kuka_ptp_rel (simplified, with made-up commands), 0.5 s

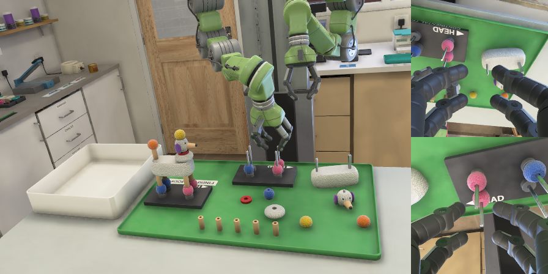R joints -31 0 72 25 135 146 -104, 410 64 140, -33 6 -94, -19 -98 0, 28, tips 19 -22 146, 18 22 146, -18 22 147, -18 -22 147. L joints -28 -63 66 127 48 -148 0, 299 141 245, 34 5 -94, -15 99 0, 24, tips 18 20 147, 18 -20 147, -18 -21 147, -18 21 146. Torso joints 831. Base. Camera 1462 265 647, -85 -34 -40, -31 94 -15

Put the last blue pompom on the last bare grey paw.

R: PTP_REL {A1 0.63, A2 7.70, A3 -16.49, A4 7.82, A5 4.24, A6 -21.67, A7 11.14}
R: GRIP(25.9)
R: SET_thumb({thumb_x 0.0, thumb_y 0.3, thumb_z 0.8})
R: SET_index({index_x 0.0, index_y 0.8, index_z 0.8})
R: SET_middle({middle_x 0.0, middle_y 0.8, middle_z 0.8})
R: SET_ring({ring_x 0.0, ring_y -2.9, ring_z 1.0})
L: PTP_REL {A1 -0.24, A2 -0.17, A3 -0.13, A4 0.29, A5 -0.14, A6 0.05, A7 0.15}
L: GRIP(24.1)
